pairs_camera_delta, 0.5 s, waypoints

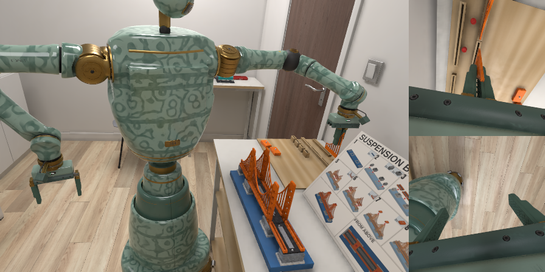R -491 202 863, -5 90 44, -91 13 -38, 110. L 552 25 1057, -5 90 44, -100 -1 -10, 4. Base. Camera 1376, 5 -90 -44

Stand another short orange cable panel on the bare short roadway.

R: position x=+0 y=+0 z=+0 | L: position x=-39 y=-4 z=-42 rotation rx=-0.9 ry=+15.1 rz=+7.5 grip=-3 | base forward=+0 left=+0 turn_left=+0.0
